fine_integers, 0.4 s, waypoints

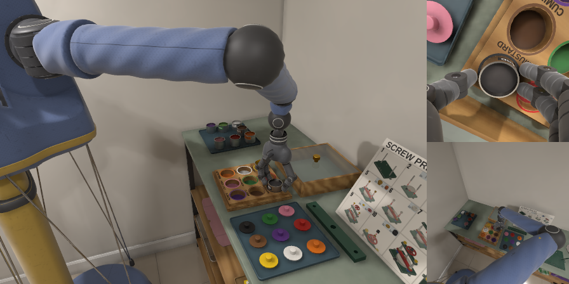R 648 -553 52, -1 1 -100, -9 100 1, 56, tips 0 -40 176, 15 39 178, -15 39 178. Camera -100 -1161 749, 53 70 -47, 77 -63 -6
64757,-55264,5164,1366,-31307,-86,5628,0,-4014,17643,1517,3867,17806,-1517,3861,17773

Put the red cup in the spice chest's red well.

65130,-54341,8295,1365,-31310,-87,5713,0,-4063,17644,1517,3884,17807,-1517,3894,17774
